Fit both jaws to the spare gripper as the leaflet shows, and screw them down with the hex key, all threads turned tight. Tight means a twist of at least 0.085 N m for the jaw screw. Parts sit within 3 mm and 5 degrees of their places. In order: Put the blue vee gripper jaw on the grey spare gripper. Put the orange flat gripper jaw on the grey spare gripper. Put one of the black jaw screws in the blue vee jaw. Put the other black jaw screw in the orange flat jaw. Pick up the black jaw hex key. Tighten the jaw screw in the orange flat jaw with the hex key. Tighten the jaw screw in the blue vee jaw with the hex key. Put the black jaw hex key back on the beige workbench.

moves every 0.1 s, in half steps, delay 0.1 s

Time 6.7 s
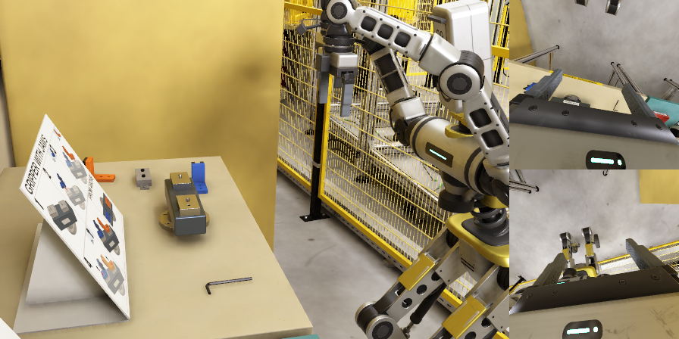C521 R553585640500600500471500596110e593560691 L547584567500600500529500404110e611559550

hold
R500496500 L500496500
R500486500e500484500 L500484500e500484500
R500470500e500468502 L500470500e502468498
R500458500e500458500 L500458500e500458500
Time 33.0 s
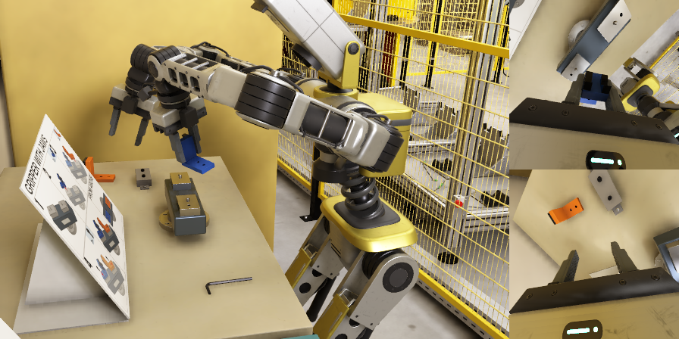C521 R420617600470595505594530483060e466576663 L467609549518597518569474567035e506560486

R425546559486602480500 L490548498486566530500e493508502
R424544555484602483500 L494548499493544519500
R423544551480600489500 L496542499498522510500
R429542546479592493500 L498534500
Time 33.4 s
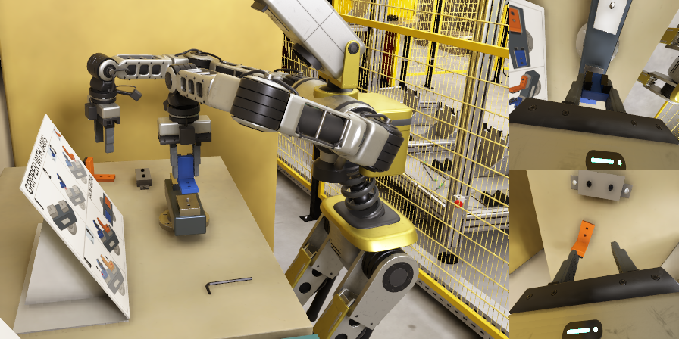C521 R401628615495599509549511413060e461580655 L465621548501600500597499524035e504562488

R446532536484570496500 L500518500
R466522520490544499500
R482510506496522501500
R494504500
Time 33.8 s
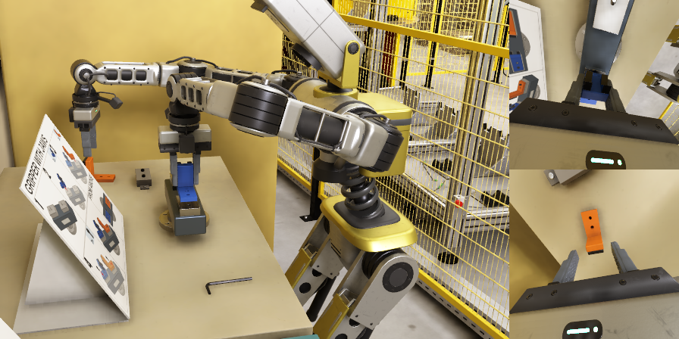C521 R391634622500600500504500400060e459584647 L465625548500600500597500523035e503564487

hold
hold
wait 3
L500502500
L502506500498500500500
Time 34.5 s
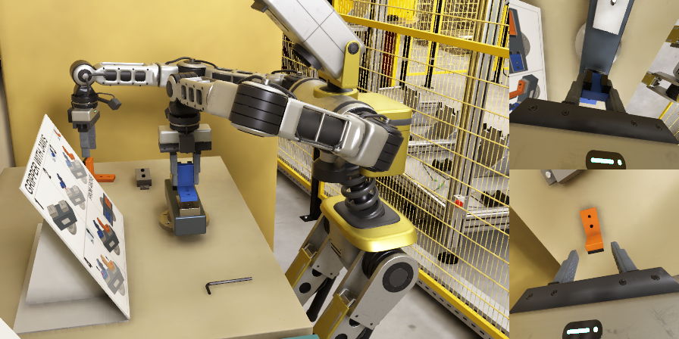C521 R391634622500600500504500400060e458585646 L465625548500600501597500523035e504564487

L502510499
L502510499
L502510500
L500510500
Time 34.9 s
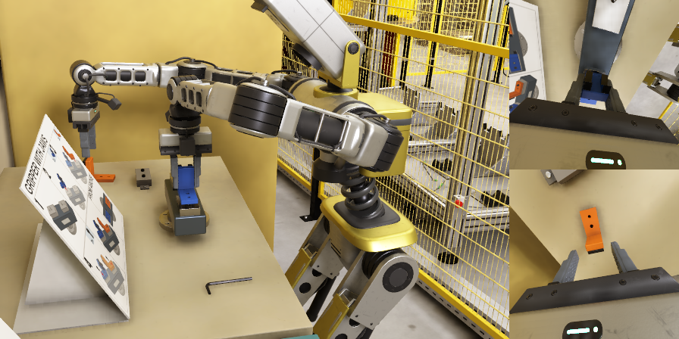C521 R391634622500600500504500400060e458585646 L465627548500600500597500523035e503565487

L500510500
L500510500
L500506500
hold
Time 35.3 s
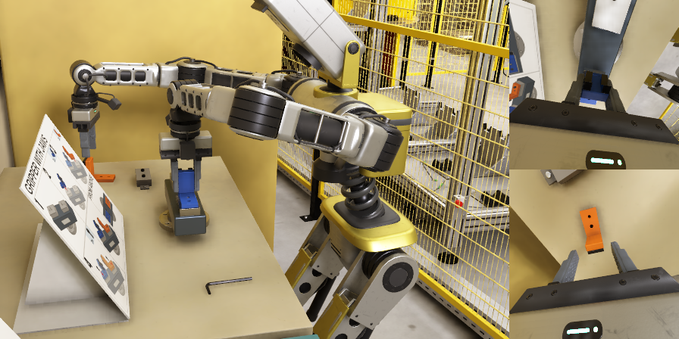C521 R391634622500600500504500400060e458585646 L465629548500600500597500523035e503566487

hold
L500500500
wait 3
L500500500500500500512
hold
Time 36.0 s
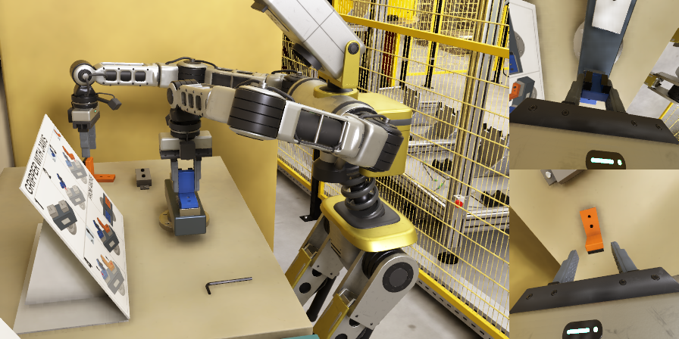C521 R391634622500600500504500400060e458585646 L465629548500600500597500523038e503566487

hold
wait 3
R500516500500500500497 L500486500
R500536500500500500491 L500466500
R500556500 L500446500
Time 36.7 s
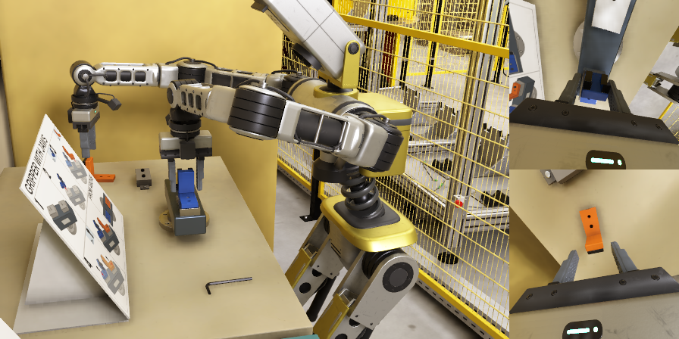C521 R391635621500600500504500400059e458585646 L465628548500600500597500523047e503565488

R500566500 L503438495500496500497
R500556500 L511464474500480500500
R500536500 L521502450500458500493
R500516500 L532530422500436500500
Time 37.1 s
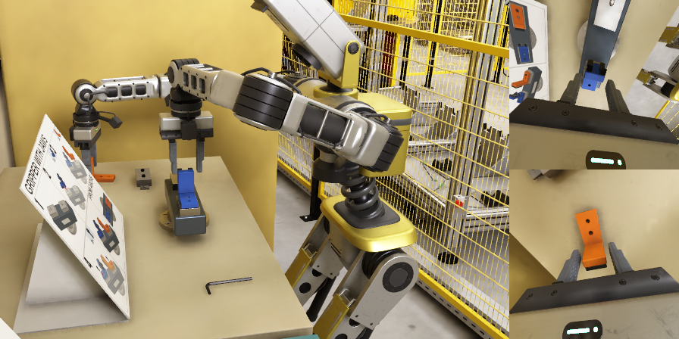C521 R391648622500600500504500400051e458591647 L466617546500600500595500530044e506561486

R500504500 L542544399500422500493e566508420
L547550388500414500500e579512417
R500500500500500500460 L549550387500412500494
R500500500500500500460 L547550388500412500500
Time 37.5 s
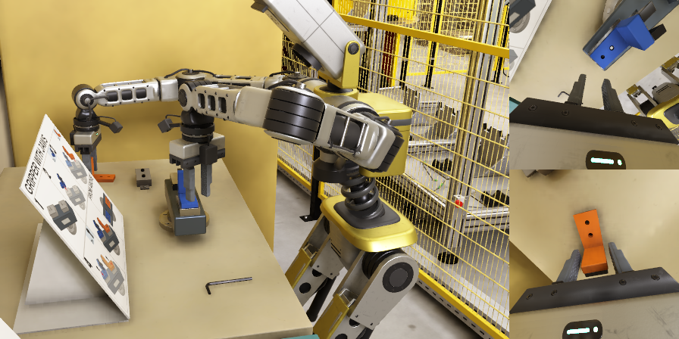C521 R391650621500600500504500400051e458592647 L475626526500600500565500576030e520563470

R500500500500500500460 L547552390500412500496
R500500500500500500490 L545558398499414498500
R500500500500500500490 L539560411499420498500
R500500500500500500490 L526552438500442500500e551526478
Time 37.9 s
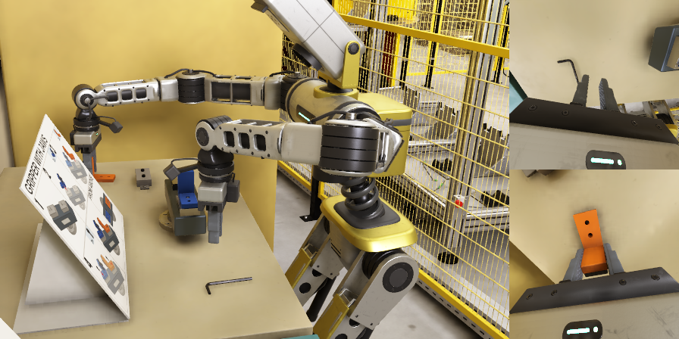C521 R391650622500600500504500400035e458592647 L486637502500600500504500600020e540571455

L513538466500464500500
L503518486498482500500
hold
L500500500
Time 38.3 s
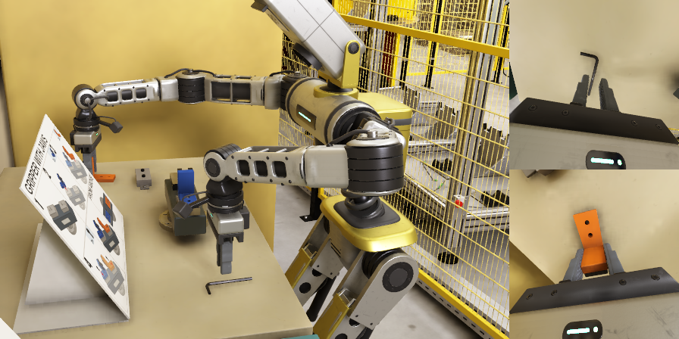C521 R391650622500600500504500400035e458592647 L490646493500600501472500596020e547575452

hold
R500496500
R502482499
R508466494500496500500
R531456475500476500500
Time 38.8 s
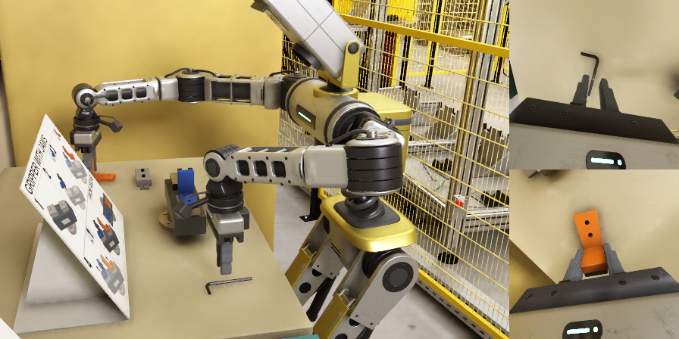C521 R391648621500600500504500400035e458591647 L490646493500600500472500596020e547575452

R557452455500456500500
R579452440498440500500
R592452431499430498500
R597452426500426498500
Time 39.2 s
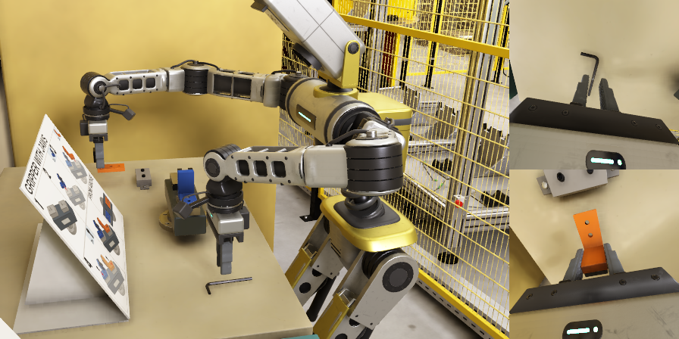C521 R402639613499600500533500406035e461587655 L490646493500600500472500596020e547575452

R600452424500426498500
R600452424499426498500
R600452424499426498500
R600452424500426498500
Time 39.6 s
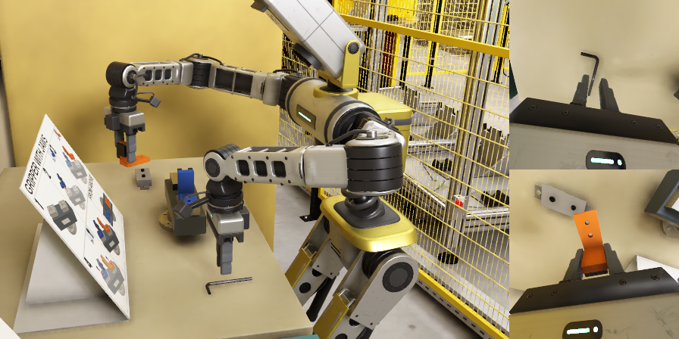C521 R424628597500600500578500437035e462583657 L490646493500600500472500596020e547575452

R600454422500426498500
R601464420500426500500e489474454
R600478422500428500500
R585498435500438498500
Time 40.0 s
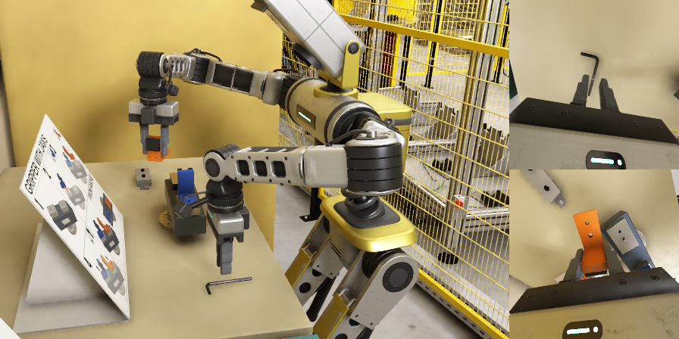C521 R445619581499600500599501488035e460578650 L490646493500600500472500596020e547575452

R564516450499452498500
R536530472499474498500
R513534491
R502522499
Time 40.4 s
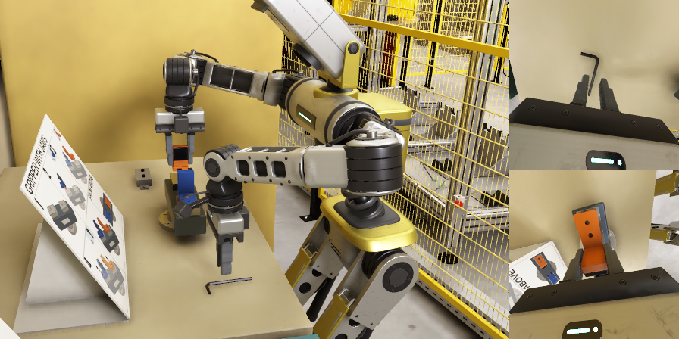C521 R460622570500600500597500524035e458579641 L490646493500600500472500596020e547575452

hold
hold
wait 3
R500502500
R500506500
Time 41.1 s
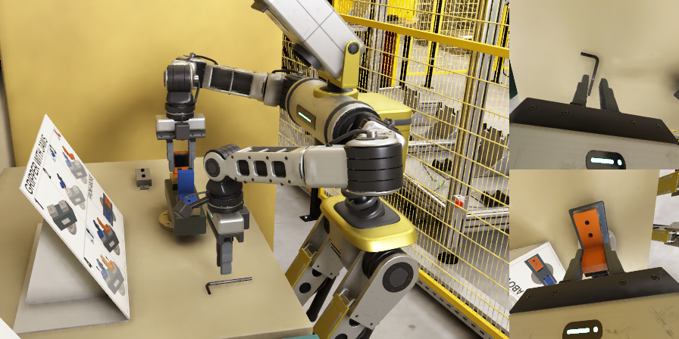C521 R460625570500600500597500524035e458580641 L490646493500600500472500596020e547575452

R500510500
R500512500500500502500
R500512502
R500510502
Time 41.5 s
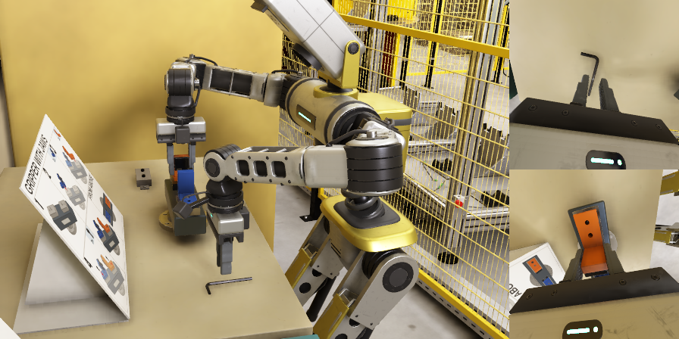C521 R460627570500600500597501524035e458581641 L490646493500600500472500596020e547575452

R500510500
R500508500
hold
R500504500
R500500500
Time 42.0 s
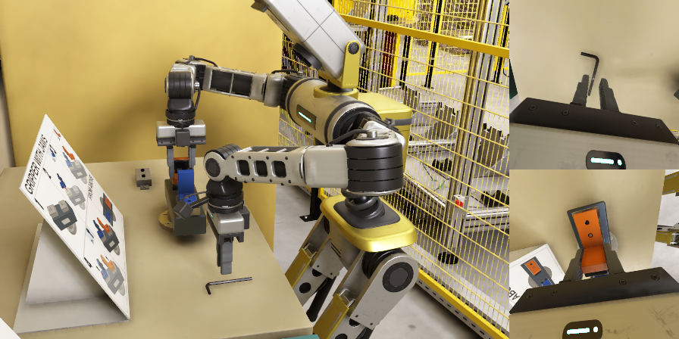C521 R460629570500600500597500524035e458582642 L490646493500600500472500596020e547575452

hold
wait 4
R500500500500500500512
hold
hold
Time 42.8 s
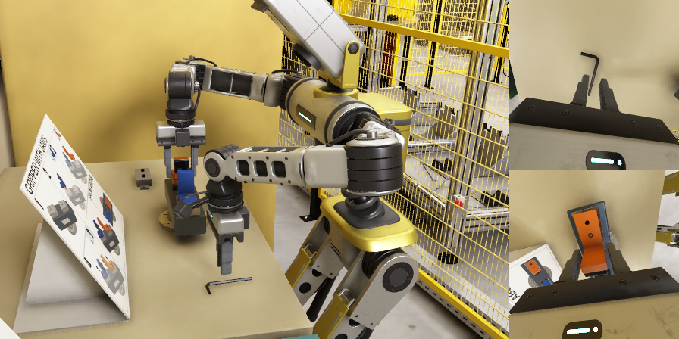C521 R460629570500600500597500524047e458582642 L490646493500600500472500596020e547575452

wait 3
R500484500
R500466500
R500446500
R500438502
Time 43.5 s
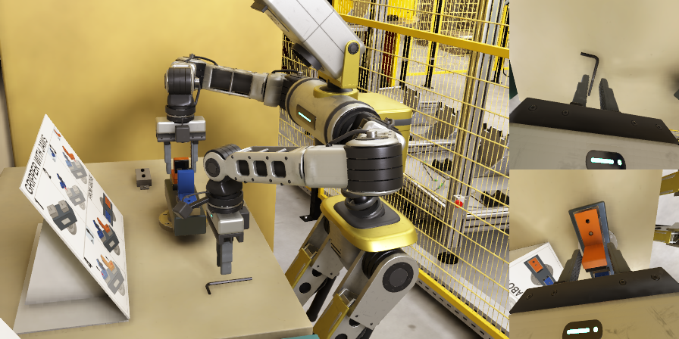C521 R460625570499600500597501524047e458581641 L490646493500600500472500596020e547575452

R492458516500498500500
R479488534500494500494
R464516561500490498500
R453534581500488500495
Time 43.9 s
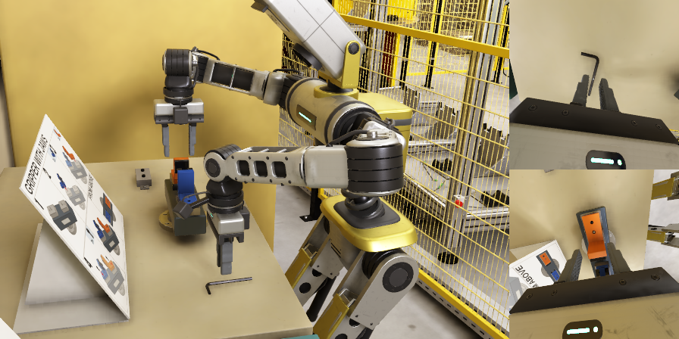C521 R458616573499600500597501526041e459577644 L490646493500600500472500596020e547575452

R445542593500486500500
R444546597502484500495
R442546599502484500500
R442544599500484500495
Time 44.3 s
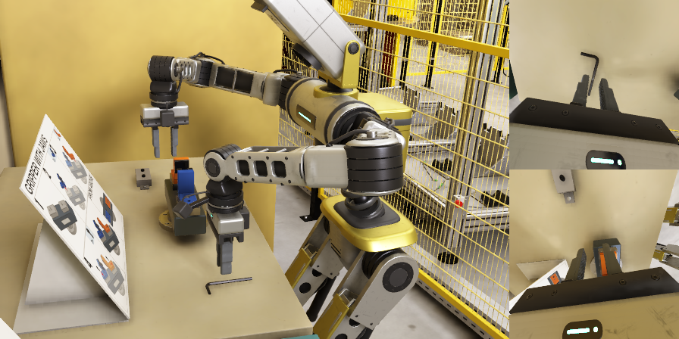C521 R446625593500600500593500536031e464584661 L490646493500600500472500596020e547575452

R442544599500484500500e537518559
R444544597502484500500e535514550
R448546592502484500500e531512539
R453546581500486500500
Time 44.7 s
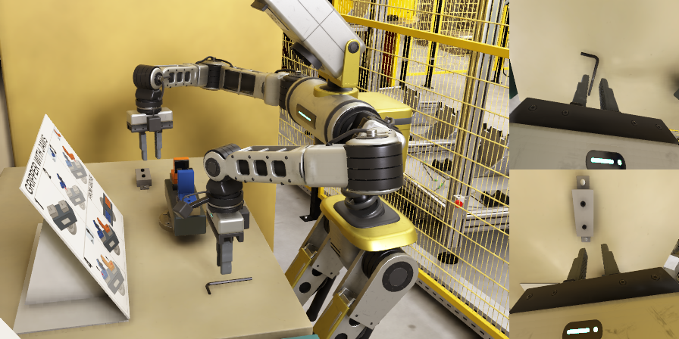C521 R433635614500600500588500547026e472589675 L490646493500600500472500596020e547575452

R467534556500490500500
R481524532502494500497
R490512514
R497504503
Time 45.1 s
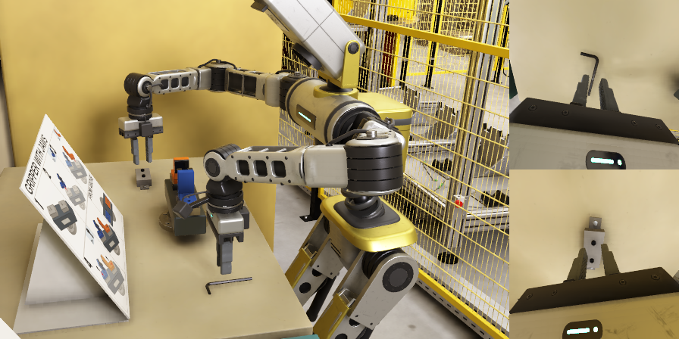C521 R426642627501600500585500553026e475591679 L490646493500600500472500596020e547575452

R500500500500500502500
hold
hold
hold
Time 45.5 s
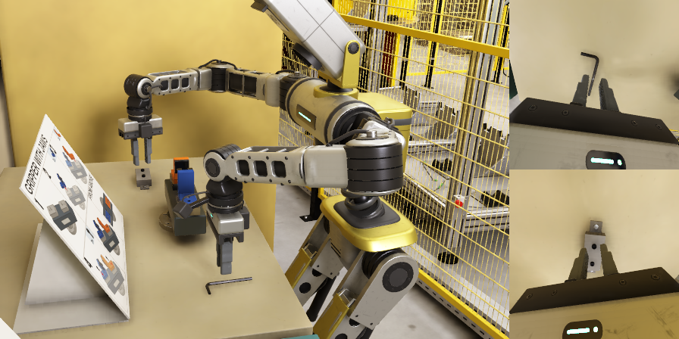C521 R425643628500600500584500554023e476591680 L490646493500600500472500596020e547575452

hold
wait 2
R500510498500500500497
R500522498
R500526498
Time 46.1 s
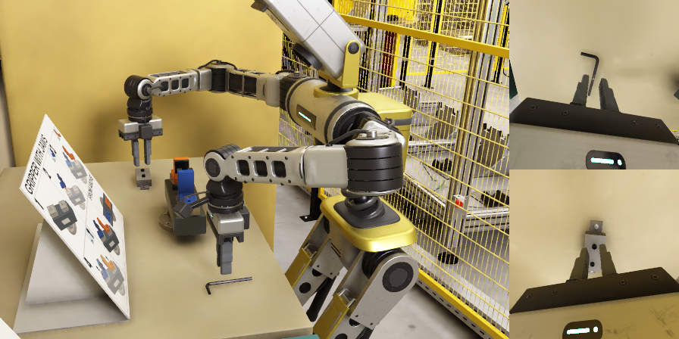C521 R425645628500600500584500554020e475592680 L490646493500600500472500596020e547575452

R500520498
R500512500
hold
hold
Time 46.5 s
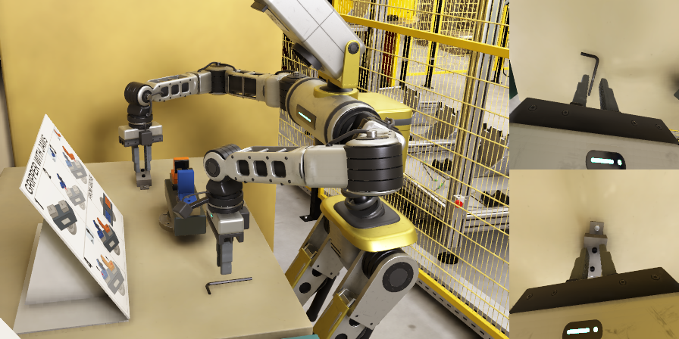C521 R425648627500600500584500554020e475593679 L490646493500600500472500596020e547575452

R502500500500500500479
hold
R500500500
hold
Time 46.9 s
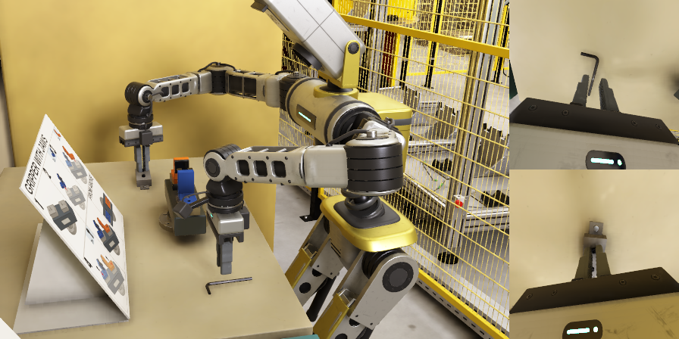C521 R425648628500600500584500554008e476593680 L490646493500600500472500596020e547575452

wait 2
R500490500
R500480500
R500468500
R501458496500496500500
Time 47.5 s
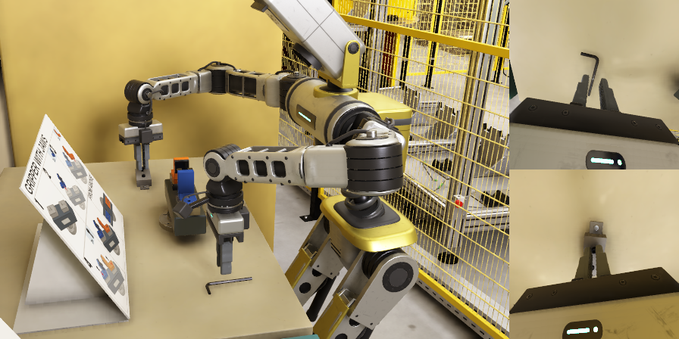C521 R425646628500600500584500554008e476592680 L490646493500600500472500596020e547575452

R509434482500480498500
R515410465500460498500
R521396450500446500500
R528394439500436500500
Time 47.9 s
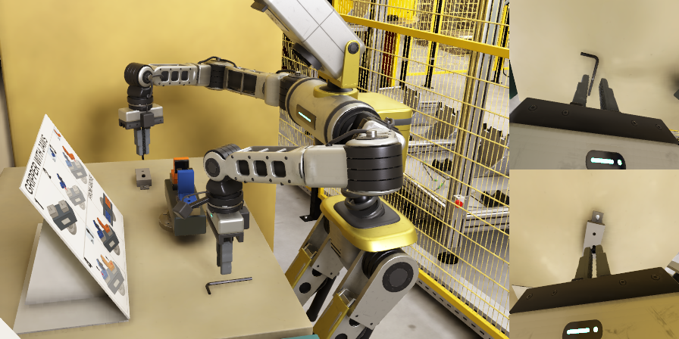C521 R427632624500600500575500566008e474588677 L490646493500600500472500596020e547575452

R533402428500428500500e474448456
R538416415500426498500e476434448
R545438402500426498500e480428441
R548460392500426500500e480440433
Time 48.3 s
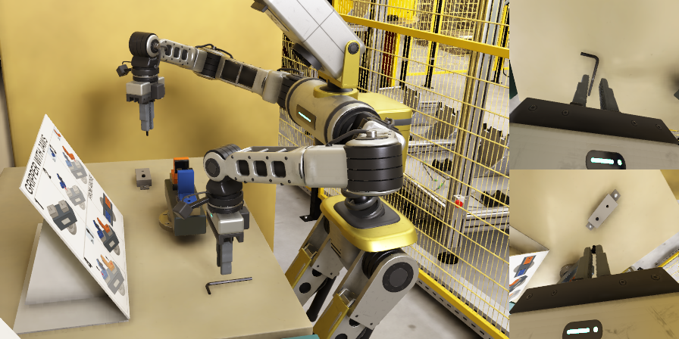C521 R434611608500600500531500595008e468577668 L490646493500600500472500596020e547575452

R551480387498428500500e476464426
R552494383498432500500e474480417
R552500383500432500500e474488407
R553500381500432500500e480492402
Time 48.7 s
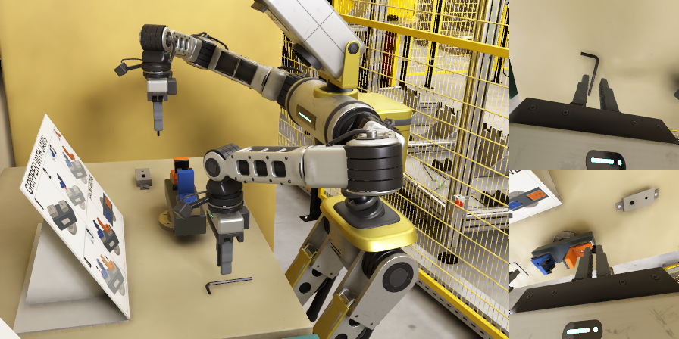C521 R446605584500600500477499597008e463568651 L490646493500600500472500596020e547575452

R553500381498434500500e487492396
R552500383498434500500
R552500385500434500500
R551504389500434500500
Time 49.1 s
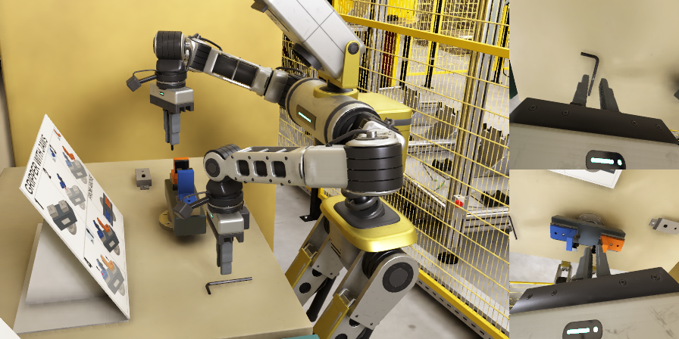C521 R458605558500600501432500573008e461566628 L490646493500600500472500596020e547575452

R542522409498436500500
R529542435498440500500
R515566467498450500500
R504580491500460500500
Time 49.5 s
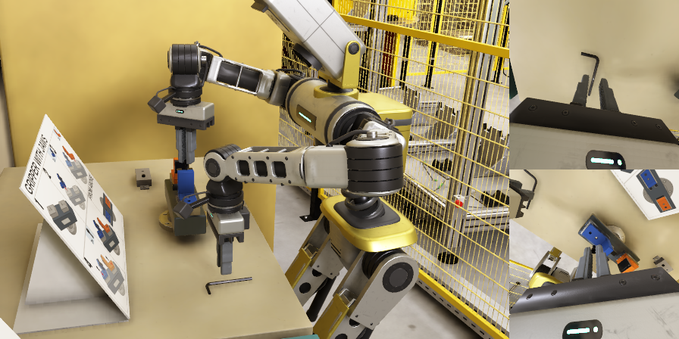C521 R467610538500600501405500532008e463569608 L490646493500600500472500596020e547575452

R500568500500476500500
R500544500
R500522502
hold
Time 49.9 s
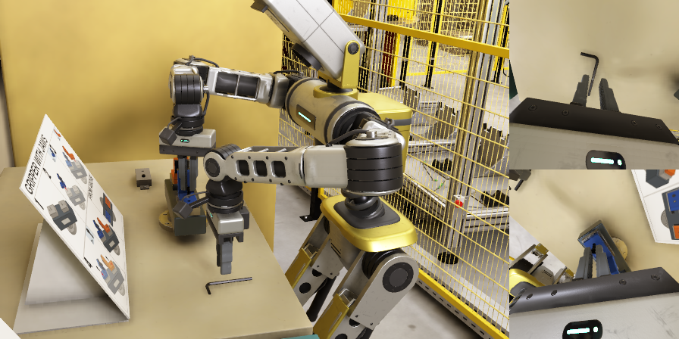C521 R468624537500600501401500513008e461577608 L490646493500600500472500596020e547575452

hold
hold
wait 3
R500502500
R500506500
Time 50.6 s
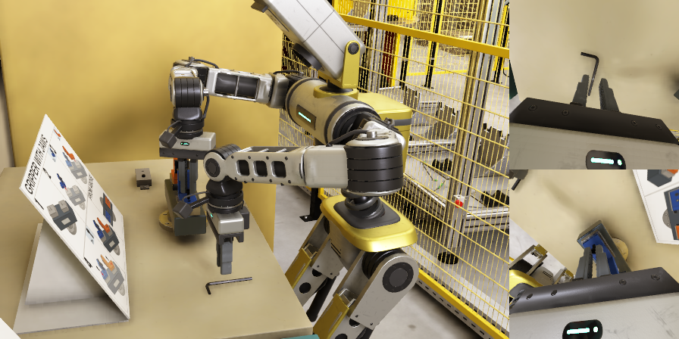C521 R468625537500600501401500514008e461577608 L490646493500600500472500596020e547575452

R500510500
R500512502
R501512502
R502512500
